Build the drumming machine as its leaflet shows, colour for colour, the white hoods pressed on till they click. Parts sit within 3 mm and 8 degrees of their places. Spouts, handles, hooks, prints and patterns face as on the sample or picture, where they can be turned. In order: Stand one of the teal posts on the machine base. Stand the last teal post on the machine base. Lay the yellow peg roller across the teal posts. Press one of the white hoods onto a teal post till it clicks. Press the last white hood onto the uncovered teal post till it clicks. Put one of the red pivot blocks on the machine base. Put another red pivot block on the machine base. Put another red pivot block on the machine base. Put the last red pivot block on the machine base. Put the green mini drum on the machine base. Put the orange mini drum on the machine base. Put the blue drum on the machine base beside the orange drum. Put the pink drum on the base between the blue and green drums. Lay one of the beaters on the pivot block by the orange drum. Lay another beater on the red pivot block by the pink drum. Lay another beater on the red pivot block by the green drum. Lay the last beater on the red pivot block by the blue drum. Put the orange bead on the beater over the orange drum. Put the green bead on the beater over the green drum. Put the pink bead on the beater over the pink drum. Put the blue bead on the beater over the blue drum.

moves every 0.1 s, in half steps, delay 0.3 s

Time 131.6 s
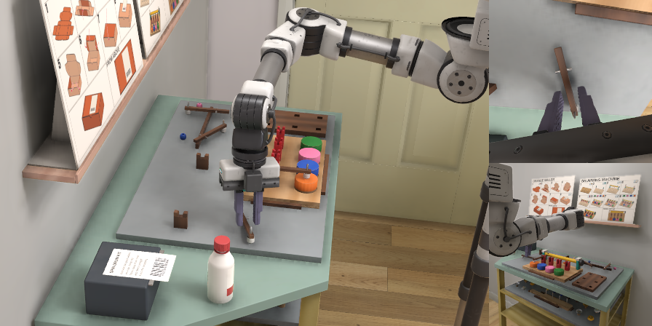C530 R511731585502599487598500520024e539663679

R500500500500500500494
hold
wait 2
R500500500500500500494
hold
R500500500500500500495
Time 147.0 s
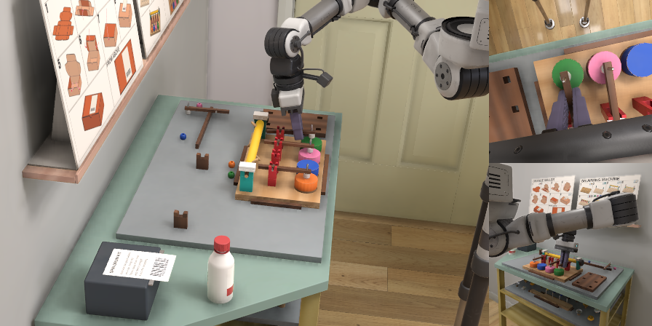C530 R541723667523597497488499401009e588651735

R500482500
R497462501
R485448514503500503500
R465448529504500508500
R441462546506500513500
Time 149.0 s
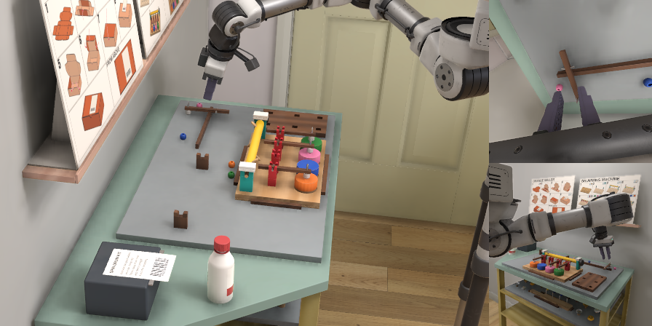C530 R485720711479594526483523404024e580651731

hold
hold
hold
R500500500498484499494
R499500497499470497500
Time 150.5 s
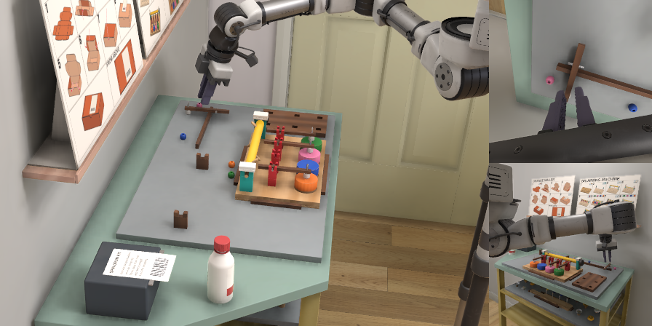C530 R483724711473596510536520409015e584657734

R500500500500460494500
R500500500500460494500
R501498498500460494500
R501500498501462496500
R501500498502462494500
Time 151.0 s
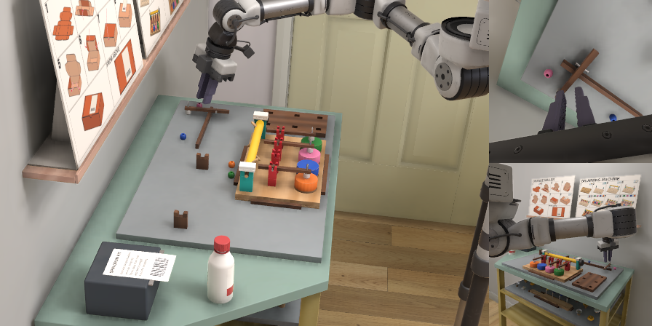C530 R483723710476597501566517427015e584660735

R500500500502460494500
R500500500502460494500
R501502503503460497500
R499500502503460497500
R501500503503460497500
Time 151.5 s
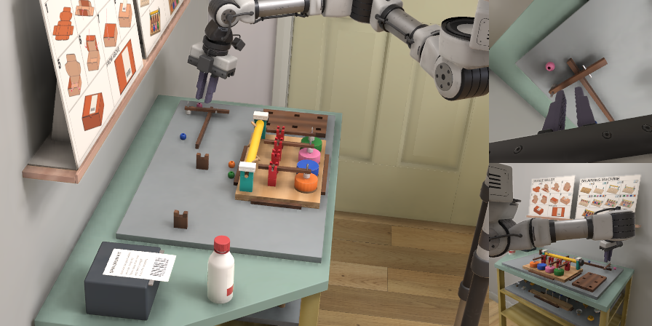C530 R483723710481598495587514453015e583662735

R500502500504460495500
R502504501504460495500
R500502500503460497500
R501502503503460497500
R499502502505460497500
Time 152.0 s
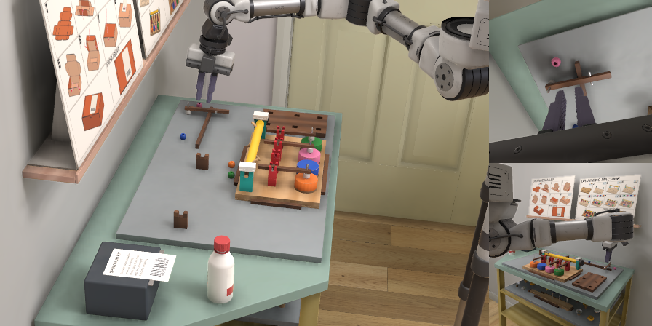C530 R483724711487599492598512487015e580663734

R499502502505460497500
R499502502505462497500
R501502503505462497500
R502502501504460499500
R501502503504460499500
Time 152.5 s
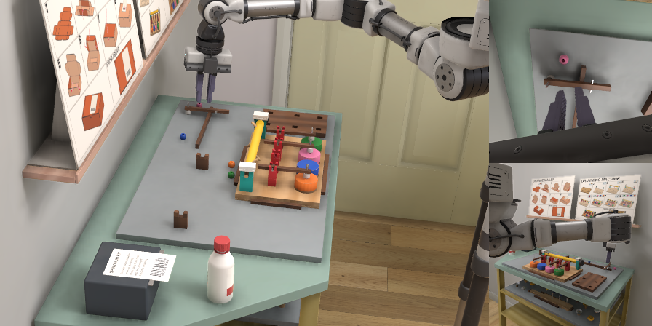C530 R483724711492599492597509522015e577664732

R499502502504460499500
R499502502506460500500
R500502500506460500500
R499502502506462500500
R499502502504462499500
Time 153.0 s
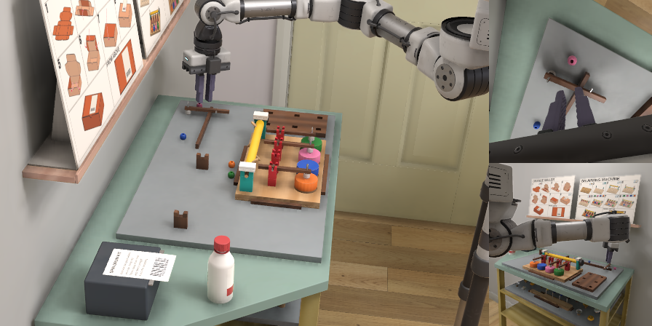C530 R483725711496600494584507554015e575665731

R499502502504462501500
R500502500506460502500
R500500500506460502500
R500500500506460502500
R499500502503462503500
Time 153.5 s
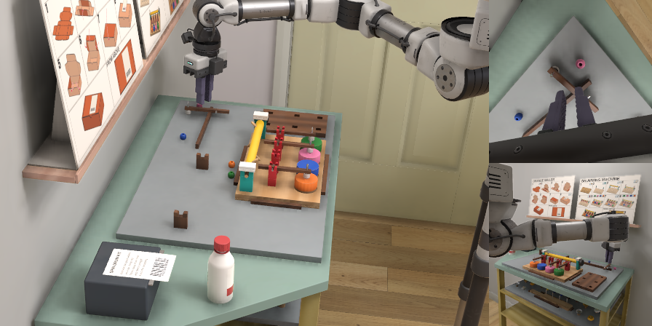C530 R483725712497600497561504579015e574665730

R499502502503462503500
R499502502503462503500
R500502500505462504500
R500502500503464503500
R500500500501476503500
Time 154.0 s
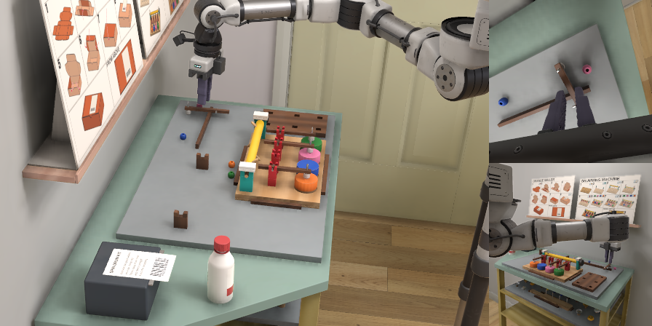C530 R483725712495600500531501595015e575665730

hold
hold
hold
R489510501501502504508
R482522503502502507500
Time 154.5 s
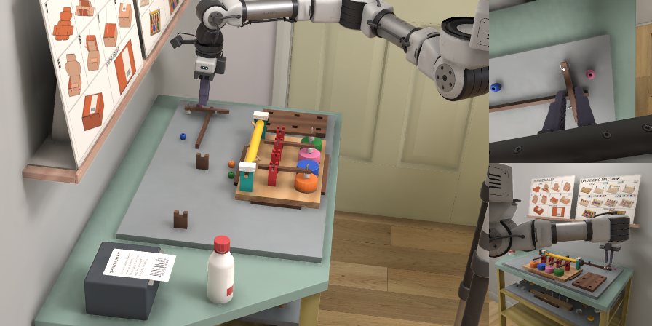C530 R483725712493600501511500599015e576665731

R485534501502500507500
R494538500
R500528500
R500514500
R500504500
R500502500
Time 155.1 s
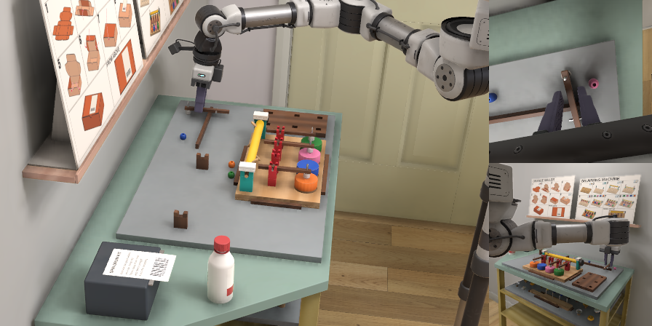C530 R480731712489599502511500599023e575668731

R500502500500500500494
hold
hold
hold
hold
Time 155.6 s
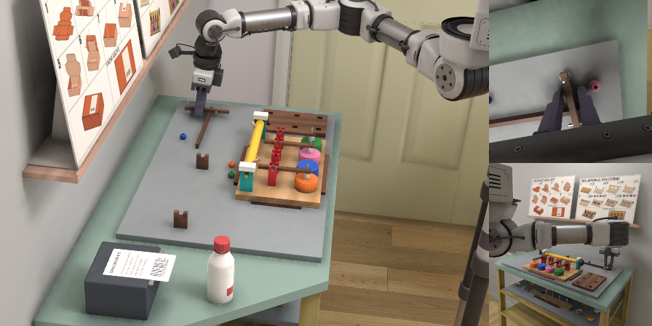C530 R480733712489599502511500599023e575669731

R500498500500500500494
hold
R500500500500500500496
hold
hold
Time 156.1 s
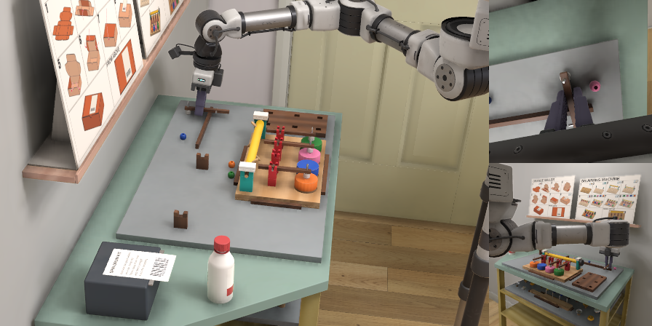C530 R480733712489599502511500599011e575669731

R500498500
R500480500500500500497
R501460498500502500500
R503448499500512500500
R506448496500522500500
R509454490500530500500
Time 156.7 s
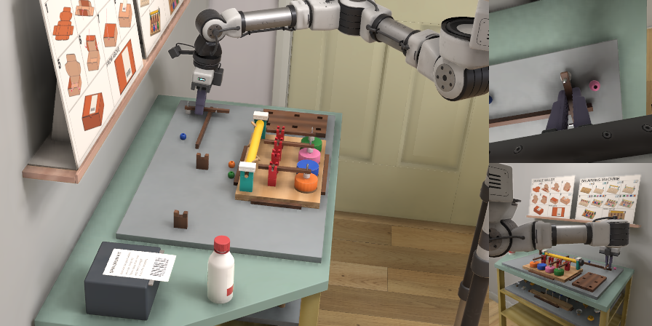C530 R480732712489599502511500599009e575669731

R512462483500536500500
R518468478500540500500
R521472473500540500500
R523476470500540500500
R523482468498540499500
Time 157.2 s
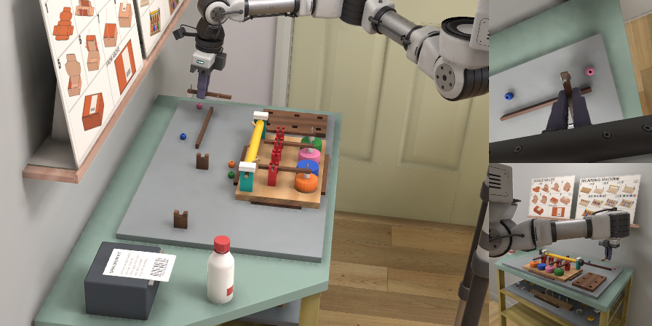C530 R482720710490599504530500595009e576662731

R526484466498540499500
R528488467500540500500
R526488466500540500500
R526490466500540500500
R526492464498540499500
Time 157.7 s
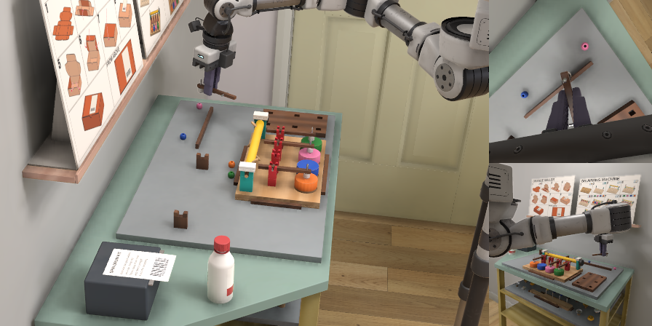C530 R488715703491599506561500579009e578656731

R526492464501540498500
R526492464501540498500
R526494464500540500500
R528496465498540499500
R529496463498540499500
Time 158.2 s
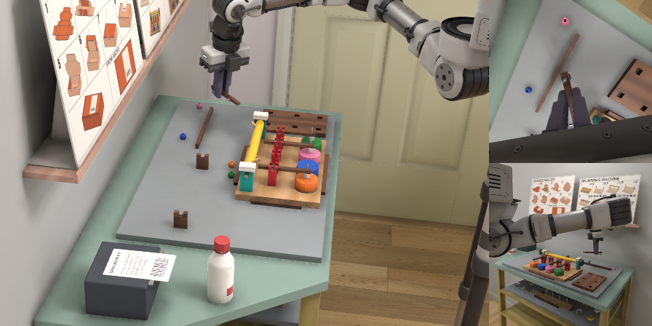C530 R495712694494599509585500553009e579652730

R527496463500540500500
R527496463500540500500
R526496464500542500500
R526494464500542500500
R526496464500540500500
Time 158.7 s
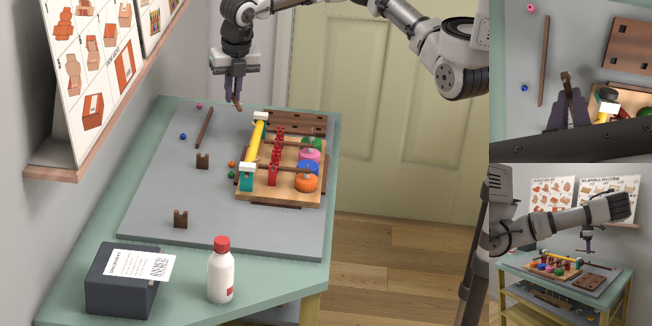C530 R502711685498599510598500521009e579648729

R529496463500540500500
R528496465500540500500
R527494463498540499500
R527496463498540499500e493502496
R527496463500540500500e489522503
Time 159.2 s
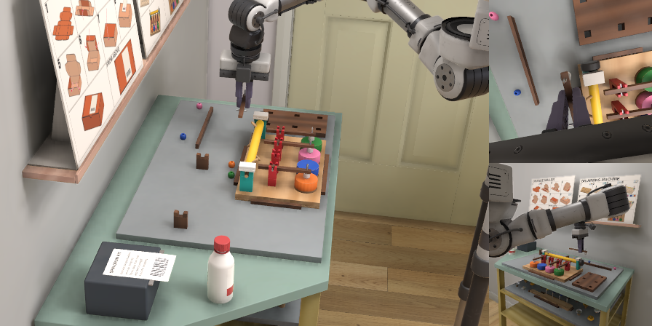C530 R509710677501599511599500486009e578644727

R526496464500542500500e489520501
R526496464500542500500e493502496
R529496463500540500500
R527494463500540500500
R527496463500540500500e494494494
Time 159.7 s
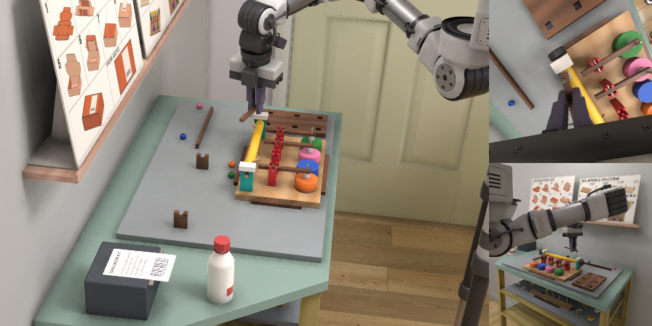C530 R515709667505599509588500452009e577645726

R527496463498540499500e488516498
R527498463498540499500e488518498
R526498464500540500500e491502495
R526498464500540500500
R527500463500540500500
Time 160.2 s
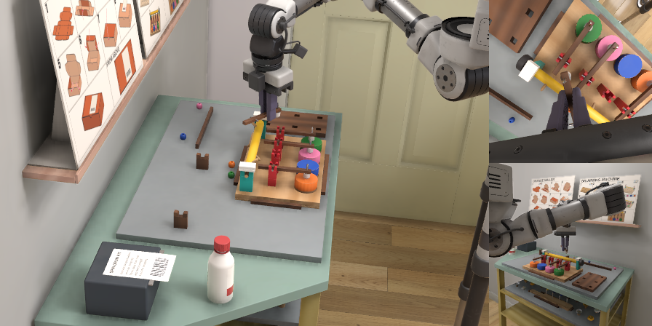C530 R523708658507599507566500425009e575644725

R527502463500540500500e490504492
R527504463500540500500e485520495
R527506463498540499500e487516496
R525506464500540500500e490498492
R524512466500540500500
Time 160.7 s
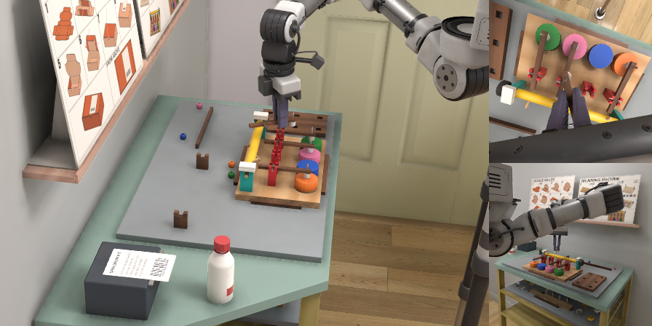C530 R529707649509599504536501407009e573643723

R523520468500540500500
R516532478498538499500
R508540488500534500500
R502542494500520500500
R501538498500508500500
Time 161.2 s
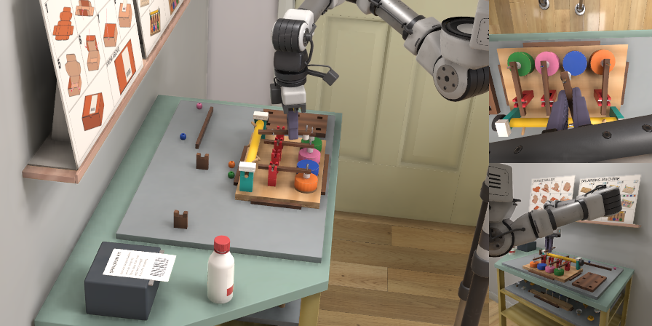C530 R536710640510599501502500400009e570644721

R500524500
hold
hold
hold
R501500503501500498500
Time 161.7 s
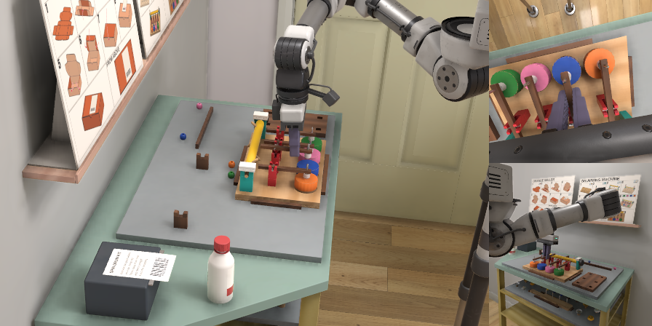C530 R537719638510599499486500401009e569646720

R503502503500500494500
R504508501
R502514501
R502518501
R500516500
hold
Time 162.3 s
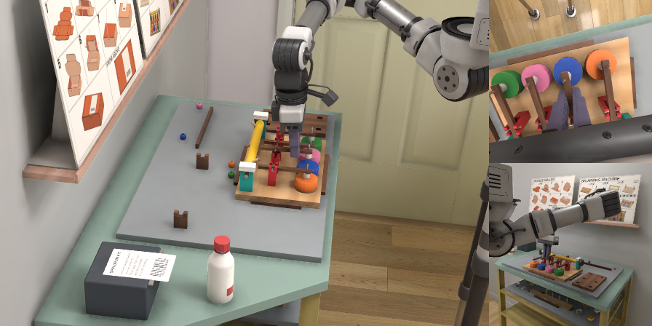C530 R537720639513599499486501401009e568647721

R500504500
hold
hold
hold
R500500500500502500515
hold
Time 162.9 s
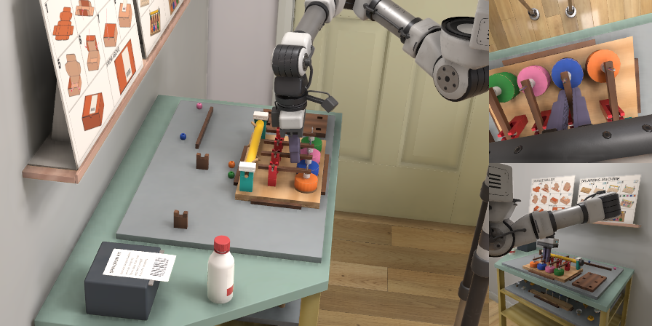C530 R538723639513599499486501401009e568648721

hold
hold
hold
hold
R500488500
R500466500
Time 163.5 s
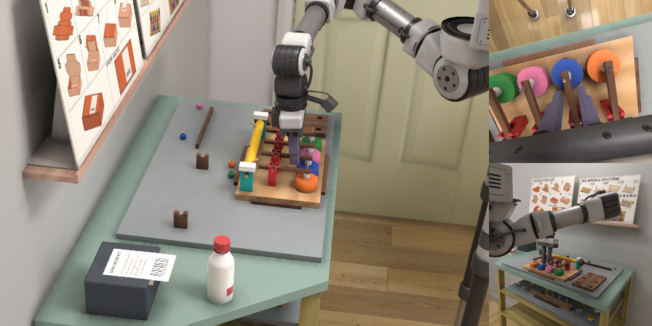C530 R538723639513599499486501401024e568648721

R486450504
R463448511501498503500
R433460518501498504506
R405476526500500506500
R389496531501500509500
R386516532503500511500
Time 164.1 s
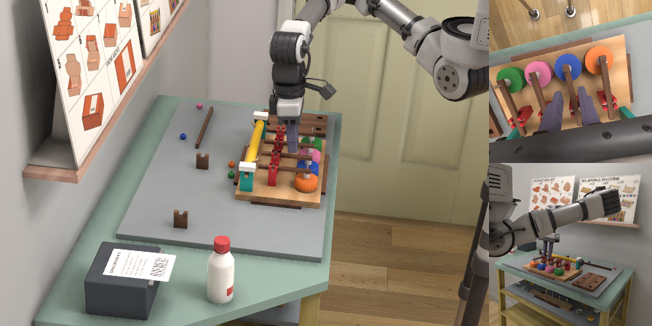C530 R534715640512599499486501401024e569645720

R400542528503500511500
R423572523501500511500
R451582515501500509500
R477568507500500506500
R494542500
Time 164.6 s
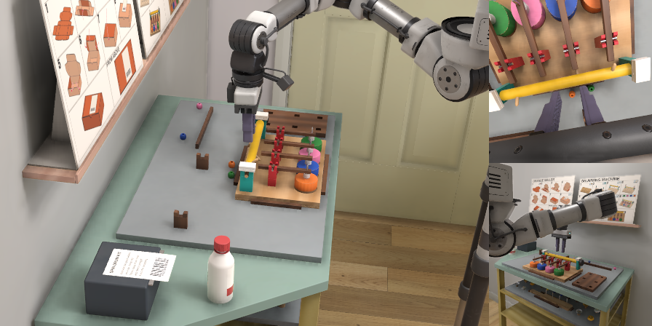C530 R509715647505600500486501401030e564647716

hold
R500506500
hold
hold
R499520502
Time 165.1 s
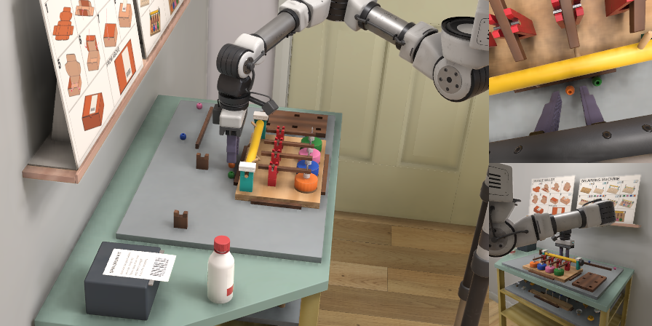C530 R503729648501600500486500401030e561654716

R499536502501500503500
R500534500
R500518500e497516501
hold
hold
hold
